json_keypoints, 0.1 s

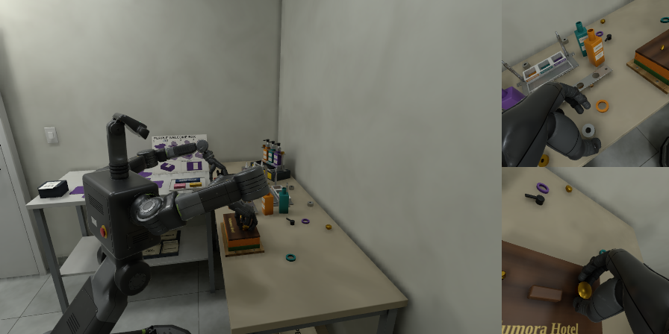R 410 -251 89, 0 0 -100, 59 -81 0, 26, tips 15 27 124, 24 68 125, 5 68 125, -10 43 56, -22 42 51. L 588 143 143, -29 -18 -94, -68 73 7, 50, tips 15 -14 125, 24 -79 125, 6 -79 125, -10 -40 66, -21 -39 60. Base. Camera -337 -991 719, 69 65 -32, 69 -73 0
{"right": {"points": [410.0, -250.6, 208.9, 396.4, -232.0, 88.8, 423.6, -269.4, 88.9], "thumb": [15.0, 26.7, 124.2], "index": [23.7, 68.3, 125.0], "middle": [5.3, 67.5, 125.3], "ring": [-10.1, 42.7, 55.9], "little": [-22.1, 42.1, 51.0]}, "left": {"points": [622.8, 165.4, 255.6, 564.1, 168.9, 145.4, 611.6, 118.0, 140.5], "thumb": [15.4, -14.3, 124.6], "index": [23.7, -79.2, 125.2], "middle": [6.2, -79.0, 125.3], "ring": [-9.5, -40.0, 66.0], "little": [-21.1, -38.9, 59.6]}, "base": [0.0, 0.0, 0.000]}

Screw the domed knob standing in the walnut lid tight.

{"right": {"points": [409.6, -251.4, 210.9, 388.1, -240.7, 90.9, 431.0, -262.1, 90.9], "thumb": [14.1, 25.1, 124.3], "index": [23.8, 68.6, 125.0], "middle": [5.3, 69.5, 125.3], "ring": [-10.6, 42.2, 56.5], "little": [-21.7, 42.1, 50.8]}, "left": {"points": [622.4, 164.7, 256.0, 563.8, 168.3, 145.7, 611.1, 117.6, 140.8], "thumb": [15.2, -14.1, 124.6], "index": [23.6, -79.3, 125.1], "middle": [6.2, -78.9, 125.3], "ring": [-9.6, -40.0, 65.3], "little": [-20.9, -38.9, 59.6]}, "base": [-0.1, -0.1, 0.000]}
